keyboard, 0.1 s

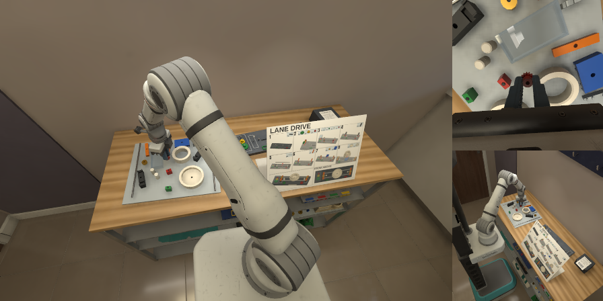R -274 686 514, -1 100 1, 17 0 98, 15. Base. Head -9 52. Camera 763, 0 78 62, 100 0 0

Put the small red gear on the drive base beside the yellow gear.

> d20 r9 w9 e4 x8
